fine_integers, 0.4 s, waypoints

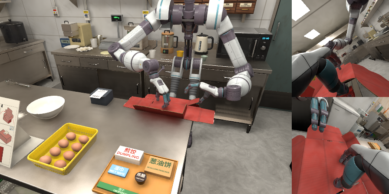R 599 -63 827, -6 -7 -100, 64 77 -9, 65, tips 21 15 153, 30 100 154, 6 100 154. L 514 129 855, -2 -70 -72, 2 72 -70, 87, tips 21 -4 154, 30 -112 155, 6 -112 155. Base. Camera 1638 207 1464, -82 -30 -49, -33 94 -2
59888,-6253,82652,-10537,-29170,1287,6458,2133,1544,15349,2977,10036,15431,568,10048,15426,51357,12939,85539,-503,-28980,11764,8707,2134,-426,15353,2977,-11160,15487,584,-11185,15456,0,0,0

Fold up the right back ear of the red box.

59827,-6532,81587,-10566,-29064,1800,6766,2153,1572,15351,2905,10604,15483,579,10083,15454,51164,7338,89885,-491,-28942,11814,8675,2148,-471,15360,2980,-11136,15493,571,-11162,15486,-12,-1,-1
